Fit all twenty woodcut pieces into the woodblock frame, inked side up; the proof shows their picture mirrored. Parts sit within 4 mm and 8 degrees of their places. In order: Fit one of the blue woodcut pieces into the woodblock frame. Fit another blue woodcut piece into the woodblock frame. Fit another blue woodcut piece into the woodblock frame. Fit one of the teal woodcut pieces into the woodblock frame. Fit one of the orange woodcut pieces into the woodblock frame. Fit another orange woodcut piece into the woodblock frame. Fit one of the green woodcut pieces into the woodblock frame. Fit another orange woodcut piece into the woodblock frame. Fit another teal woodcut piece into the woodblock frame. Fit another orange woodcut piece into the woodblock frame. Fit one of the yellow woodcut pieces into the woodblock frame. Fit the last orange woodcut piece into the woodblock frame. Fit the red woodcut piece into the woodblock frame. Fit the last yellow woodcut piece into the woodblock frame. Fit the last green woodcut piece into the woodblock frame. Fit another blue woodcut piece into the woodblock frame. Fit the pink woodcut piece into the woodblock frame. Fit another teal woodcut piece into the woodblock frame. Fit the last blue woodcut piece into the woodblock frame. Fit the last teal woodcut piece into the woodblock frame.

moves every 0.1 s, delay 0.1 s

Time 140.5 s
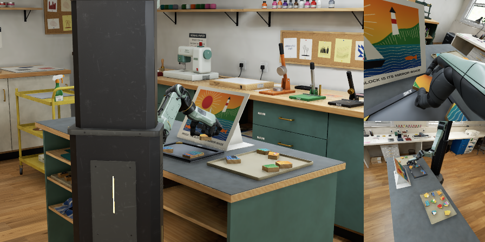C511 R523629826501592538600499499028t522524629i522589630m508554577r487552567e470605721

R467500526501471501500
R467502526501471501500
R468505526501471501500
R473509522501475501500
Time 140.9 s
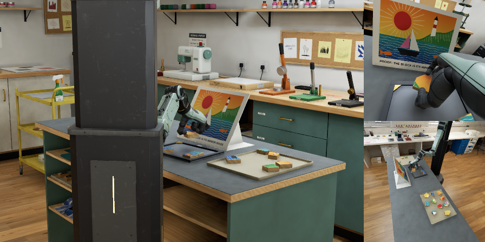C511 R507630837484593534590500543028t522524629i522589630m508554577r487552567e470605721

R479512517501481501500
R486511511501488501500
R492508507501493501500t499506498m500500499
R496504503
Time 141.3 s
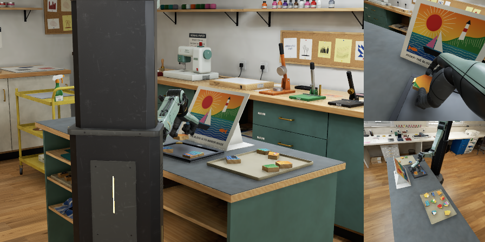C511 R496634844474592528573500568028t522524629i522589630m508554577r487552567e471604723

R499502501500499501500
hold
hold
hold
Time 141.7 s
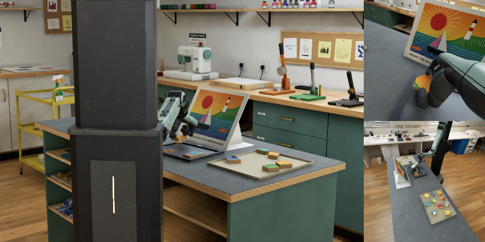C511 R495635845473592528571500570028t522524629i522589630m508554576r487552567e471604724

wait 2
R500500499
R500502498
R500504499501500499500
R500504500
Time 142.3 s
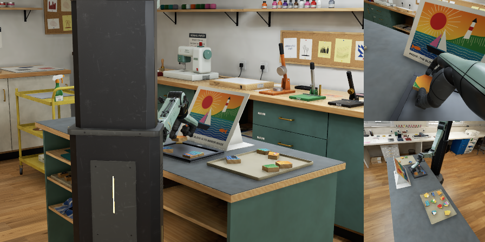C511 R495636844473592528571500570028t522524629i522589630m508554576r487552567e471604723

R500504500
R500504500
R500505500
R500505500
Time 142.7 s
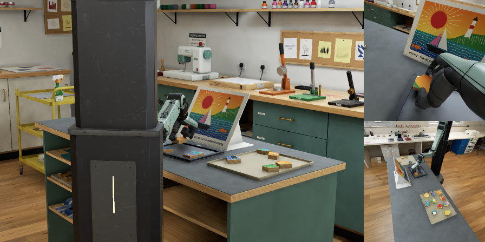C511 R495638845473592528571499570028t522524629i522589630m508554576r487552567e470604723

R500505499
R500504499
R500503501
R500503503
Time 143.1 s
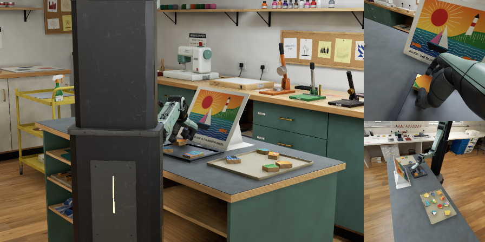C511 R495640844473592528571499570028t522524629i522589630m508554576r487552567e470605722

R500502504
R500502503
R500502501
hold
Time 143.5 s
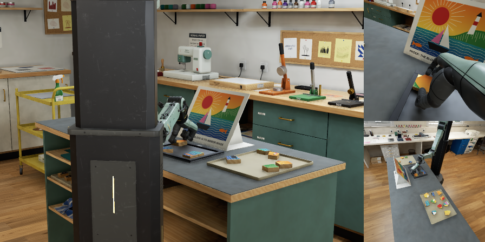C511 R495641846473592528571499570028t522524629i522589630m508554576r487552567e470604723

hold
hold
Rt500503499i501495498
Rt501500500i500499500
Rt500499500i500501500
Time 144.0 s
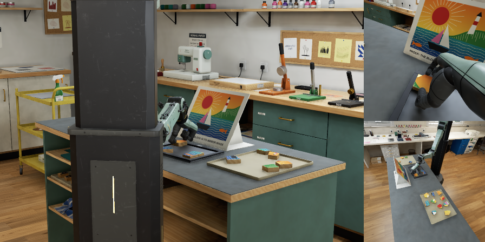C511 R495641846473592529571499570028t522524629i522589630m508554576r487552567e470604723

hold
Rt499498500i499502502
Rt499498501i499502503
Rt499497503i499502503m500499506r500498505
Rt499499503m500499507r500499506
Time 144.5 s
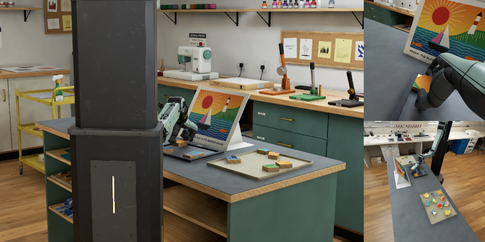C511 R495642846473592529571499570032t522521630i521591633m508554576r487552567e470604723

R500498500m500501508r500499506
R500494500m500500507r500499507
R500490500m500500506
R500489500m500499505r500499505
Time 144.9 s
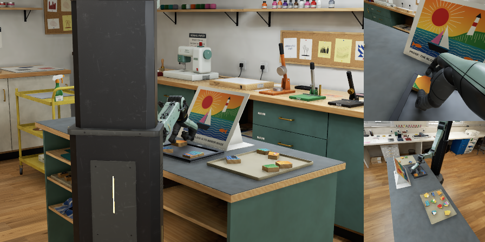C511 R495640846473592529571499570033t521520633i521592634m508553586r487549576e470604723

R500492500
hold
hold
hold
R504491497499499500500t500501500i500499500
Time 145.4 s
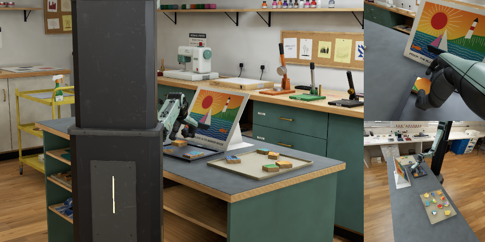C511 R495637846473592528571499570032t521521633i521592634m508553589r487549580e471604724

R510482492499498500500t501504499i501496499m500500498r500500499
R519482485499496499500t500501500i500499500m499500500r500499500
R527487477498493498500t500503499i500497499m500500499r500500499
R538491469497491497500t500505499i500495499m500500496r500500496
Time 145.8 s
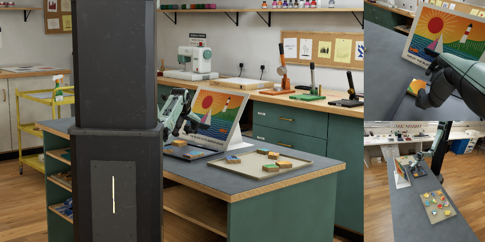C511 R500631842473593527569499572029t521523632i522589633m508553588r487549579e473604723

R546494464496489496500t501507498i501493498
R550497461496488496500m500500496
R550499460496488496500t500495499i499505500m500500504r500500504
R550500459497488496500i499507500
